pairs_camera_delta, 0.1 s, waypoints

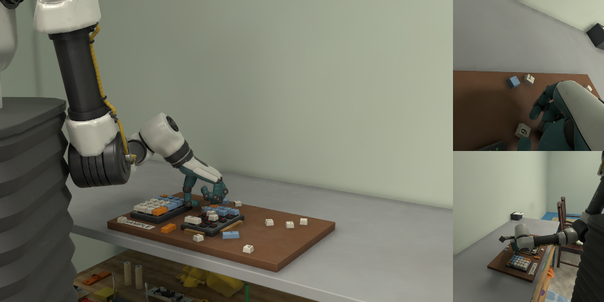R -52 138 1432, 0 97 23, 97 -6 23, 14, tips 18 26 107, 17 68 108, 7 43 74, -10 40 66, -22 39 60. Base. Camera 485, -1 -97 -22

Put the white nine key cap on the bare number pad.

position x=+1 y=+7 z=+0 rotation rx=+0.0 ry=+0.4 rz=+0.2 grip=-9 thumb thumb_x=+0 thumb_y=+5 thumb_z=-1 index index_x=+1 index_y=-9 index_z=+0 middle middle_x=+0 middle_y=+0 middle_z=+0 ring ring_x=+0 ring_y=+0 ring_z=+0 little little_x=+0 little_y=+0 little_z=-1 | base forward=+0 left=+0 turn_left=+0.0
